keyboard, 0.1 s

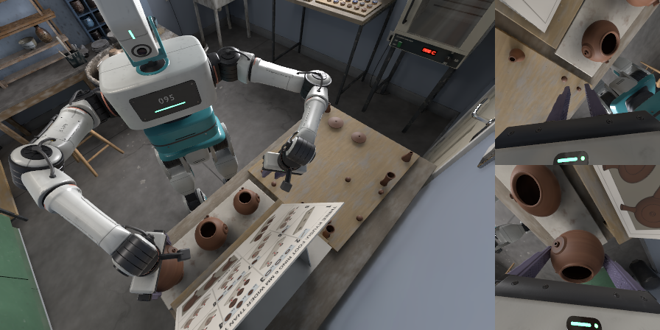R -311 684 100, -22 97 5, -3 4 -100, 124. L 23 712 413, -28 92 28, -95 -30 2, 36. Base. Camera 836, -7 84 54, 100 9 0

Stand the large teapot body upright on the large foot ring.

R> a2 f12 s1 k1 j4 x10 L> d2 f9 w2 e2 l4
